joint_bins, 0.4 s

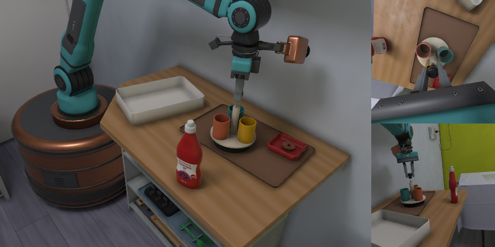R joints -12 23 80 0 76 -23, 869 167 851, 0 0 -100, -57 82 0, 24. Camera 1363 -460 1287, -62 54 -57, 65 76 2

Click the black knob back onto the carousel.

128 129 132 128 124 128 0
